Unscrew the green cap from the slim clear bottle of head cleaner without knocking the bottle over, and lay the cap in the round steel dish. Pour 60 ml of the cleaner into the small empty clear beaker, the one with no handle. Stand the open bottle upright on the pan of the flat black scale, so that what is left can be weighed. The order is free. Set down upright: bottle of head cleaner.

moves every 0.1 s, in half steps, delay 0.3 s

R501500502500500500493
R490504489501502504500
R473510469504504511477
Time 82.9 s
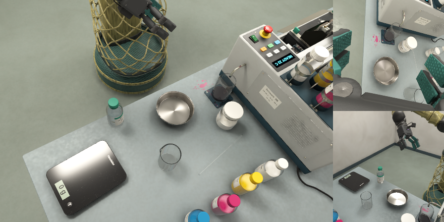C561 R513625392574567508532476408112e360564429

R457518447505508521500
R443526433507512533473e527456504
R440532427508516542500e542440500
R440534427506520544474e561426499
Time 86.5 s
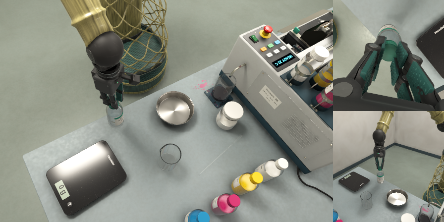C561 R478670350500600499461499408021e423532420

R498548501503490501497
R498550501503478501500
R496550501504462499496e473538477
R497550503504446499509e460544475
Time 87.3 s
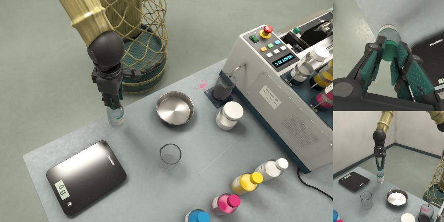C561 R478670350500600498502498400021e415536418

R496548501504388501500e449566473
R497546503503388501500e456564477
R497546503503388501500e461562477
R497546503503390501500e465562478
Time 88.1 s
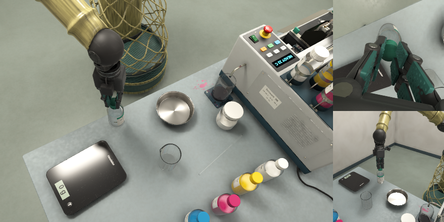C561 R478670350500600498600500510020e394555413

R494542502504394501500e481544487
R495542504504394501500e483544487
R497542503503394501500e482544489
R495540504503396501500e482540491
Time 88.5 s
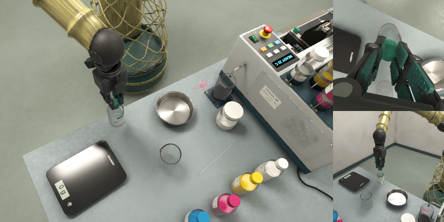C561 R478670350500600499563501578021e389561411

R495540504503396501500e486538490
R497540503504394501500e487534492
R495538504504394501500e490536491
R494538502503394501500e489534493
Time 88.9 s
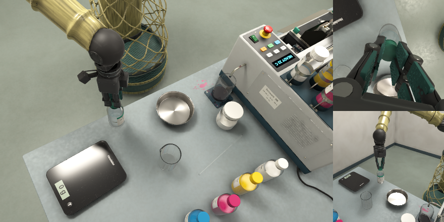C561 R478670350500600498489502599021e385567411

R494538502503394501500e491532492
R495536504503394501500e493530492
R495536504503396501500e495530491
R494536502503396501500e494528494
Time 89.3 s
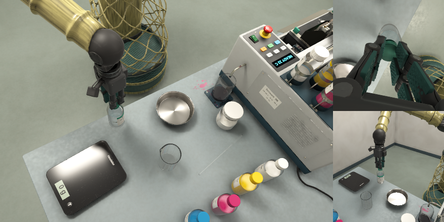C561 R478669350501600499421501562021e383572410

R494536502503400501500e494528494
R494534502503414501500
R494534502503432501500
R494532502503450501500
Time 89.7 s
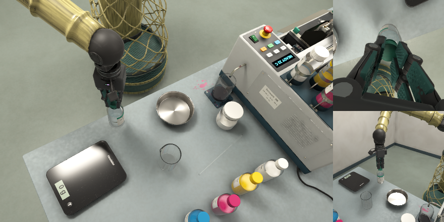C561 R479669350501600499402500481020e381575410

R494528502503466501500
R494518502503482501500
R496508501
R496498499
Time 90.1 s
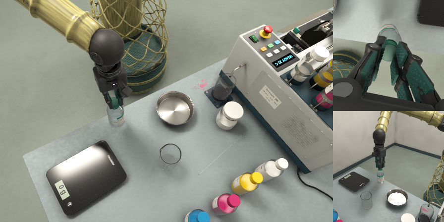C561 R479669350500600499412500452020e381576409

R498494501500498500530
R498492501
R501494502500500500500e496508499
Re497506499
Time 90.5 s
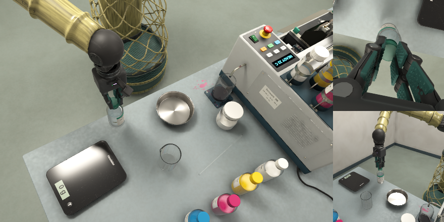C561 R478669350500600500414500449022e380576410

R500508500
R500520500
R501526502
R500518500
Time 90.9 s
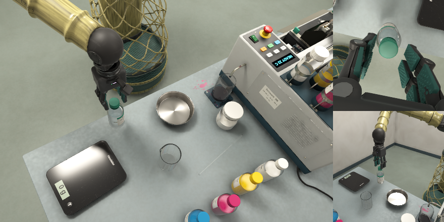C561 R478669350500600500414500449050e380577410

R500508500
hold
hold
R503500501500500500460
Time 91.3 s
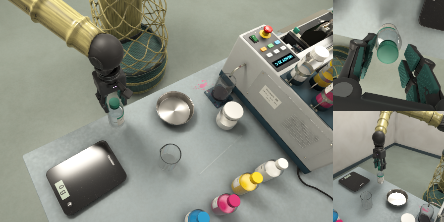C561 R478673350500600500414500449050e380577409

R501500502500500500460
R501500502500500500460
R500500500500500500490
R500498500500500500490
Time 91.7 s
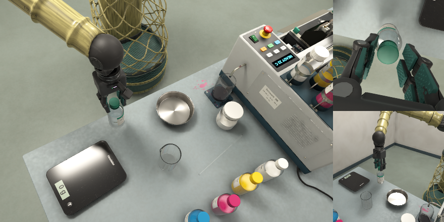C561 R478673350500600500414500449032e380577409

R501494502500500500490
R501488502
R503480501
R502474499
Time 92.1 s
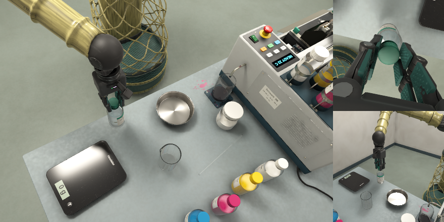C561 R478672350500600500414500449032e380577409

R500470500
R501474502
R501484502
hold
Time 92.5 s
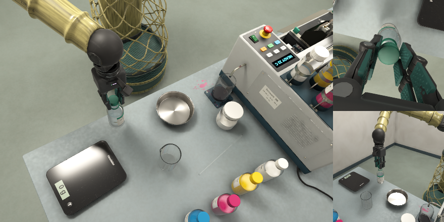C561 R478666349500600500414500449032e380576410

hold
R526494508e516498492
R554490516500498500500e537488485
R581500521499496503500e562480477
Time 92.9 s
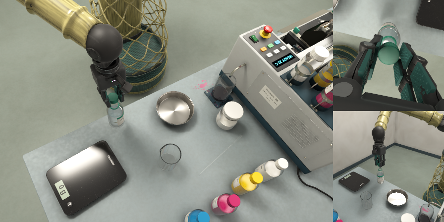C561 R478665350500600500414500449032e380575410

R599516526500494500500e578486469
R606530527500492500500e588490468
R606538526499492498500e593494469
R606544526499492498500e594502471
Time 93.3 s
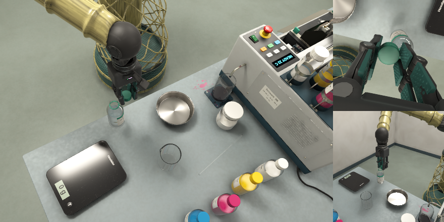C561 R494666354499600500415500447032e392572405

R602548527499492498500e594510472
R597558526499494498500e593518475
R592566524499494498500e592524478
R577578521499494498500e584532480
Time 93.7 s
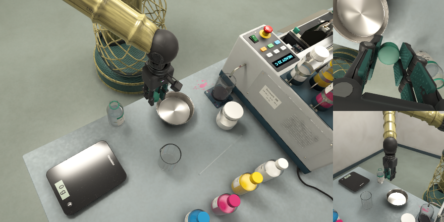C561 R517675359499600500419499442032e414572399

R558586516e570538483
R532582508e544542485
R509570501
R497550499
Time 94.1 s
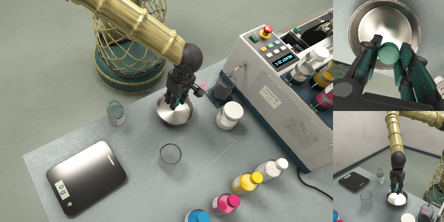C561 R534692364499600500421500439032e433578395

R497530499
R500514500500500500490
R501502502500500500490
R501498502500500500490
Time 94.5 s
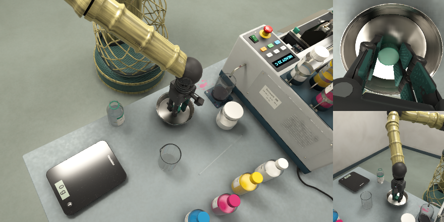C561 R535704364500600500421500439031e436584393

R500500500
hold
hold
hold
R500502500
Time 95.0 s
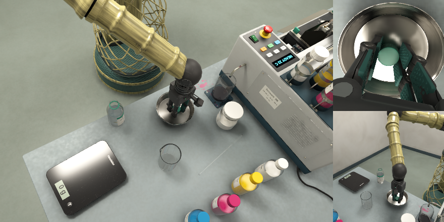C561 R535704364500600500421500439030e437584393

R500504500
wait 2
R500502500500500500517
R500496500
R500474500
R498448501499500498500e481476506
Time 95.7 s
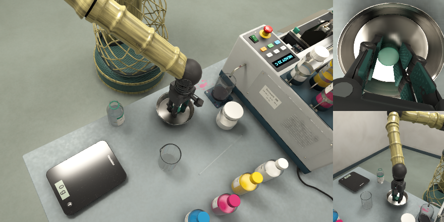C561 R535704364500600500421500439032e437584393

R490428501492508494500e458460512
R475420502484516489500e437448519
R461430503478520486500e424446524
R448446503477522487507e420452527
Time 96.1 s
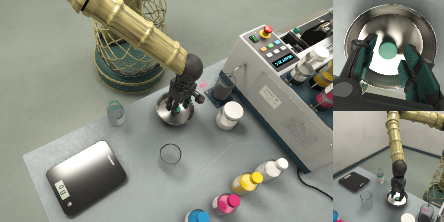C561 R534695363502600497419500441048e432579394

R444462502477522487500e424464526
R442472503475522489522e428474524
R439480501475524489500
R442484503475524489519
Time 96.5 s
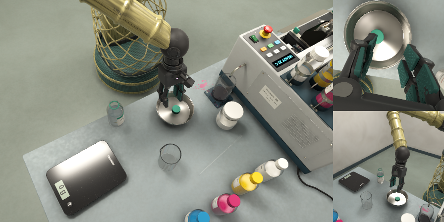C561 R524682364511597479411500455055e415568400

R442488503474522492500e445498519
R442492503473522494511e450506515
R439494501473522494500e451514512
R437494502473522494500e453520512
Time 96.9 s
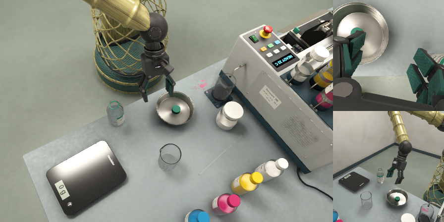C561 R511678364513590458404500471085e401566405

R435496503472524497500e456526508
R431498502472524499500
R429500503472522499500
R430500505475518500500
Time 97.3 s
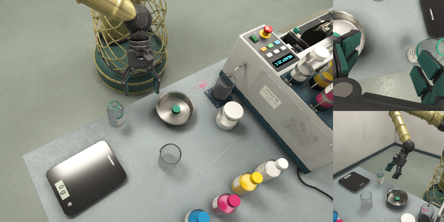C561 R497677365508578439401500488092e389570407

R438502504482514502500e463524510
R454504503488510502500e469522508
R475502502494506502500
hold
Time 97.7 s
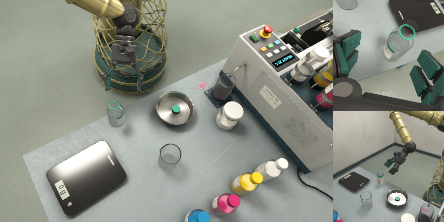C561 R482677366499566425400500501092e380576410

hold
hold
R501518485
R502534470
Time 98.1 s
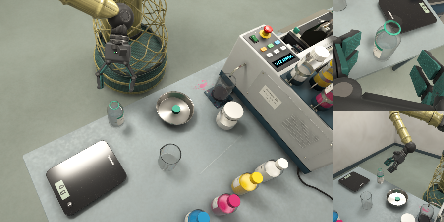C561 R479677366497564423400500504092e378577411

R504548456
R504554450e523522480
R502550451
R499542454
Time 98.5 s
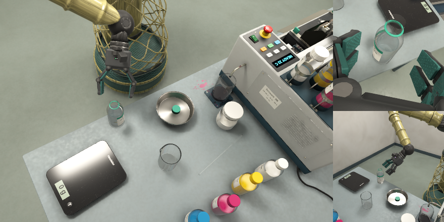C561 R479684360497564424400500504092e382579408

R499530466
R501518478
R501508489
hold
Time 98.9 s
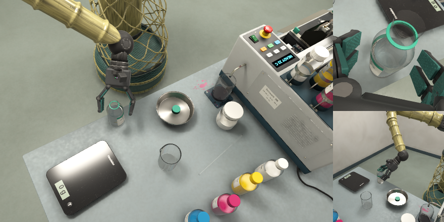C561 R479694349497564424400500504092e387582405

hold
R501498502500500500460
R501498502500500500460
R500498500500500500460
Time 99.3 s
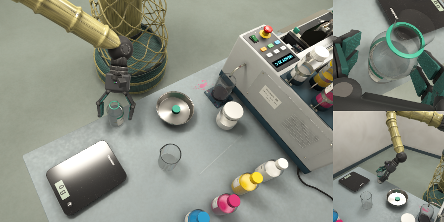C561 R479695348497564424400500504092e387583404

R500498500500500500460
R501500502500500500490
R503500501500500500490
R503500501500500500490
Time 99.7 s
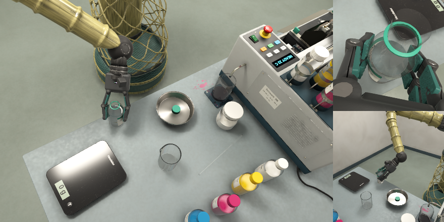C561 R479695348497565424400500504056e387583404

hold
hold
R500500500
hold
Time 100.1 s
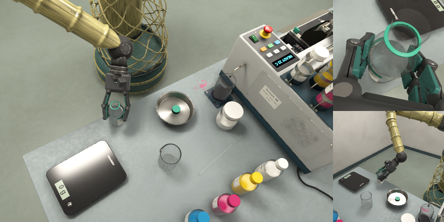C561 R479695348497564424400500504055e387583404

hold
R502482499
R508464497e490488508
R525454494500496500500
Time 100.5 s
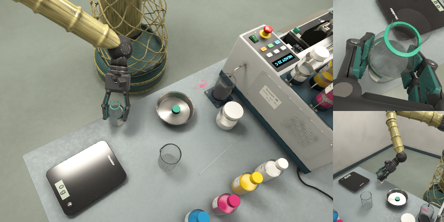C561 R479695348497564424400500504055e387583404

R547452488499494498500
R570454481506492492500
R582458474512492485500e530478494
R588462473516488480500e526484495
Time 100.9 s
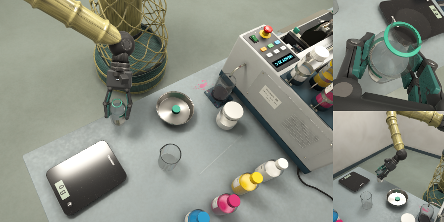C561 R484686347499565424400500501055e388579405

R592466473520486477500e521490495
R594470472521486474500
R590476474520486472500
R585482476520488472500
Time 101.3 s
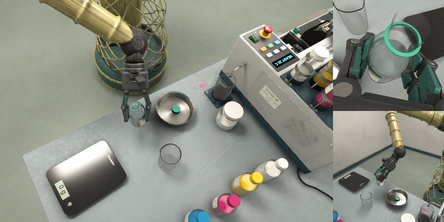C561 R503679340514572433401514494055e395575403

R581488477520490472500e525512487
R578494476520490470500
R575498477520490470500
R571504480521492470500
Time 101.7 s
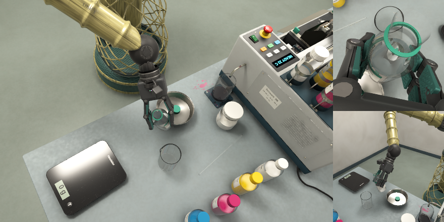C561 R522675335534577447407535490055e402575401

R566512482521496470500
R556522483520498472500e521548482
R544530485519498475500
R528534490516498478500
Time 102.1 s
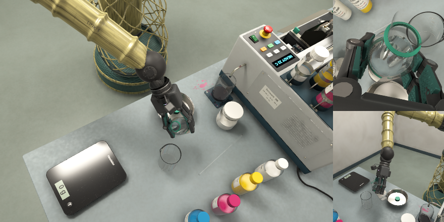C561 R538677330554575461417556493055e410579398

R515532495515500482500
R506526500512500485500
R502518499507500489500
hold
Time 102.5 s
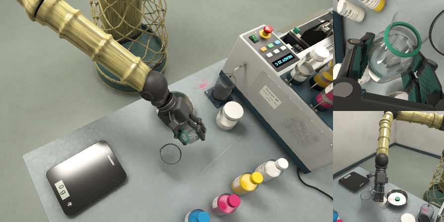C561 R546685327566569472428569501055e411592394

R499502503502500499500
hold
hold
hold
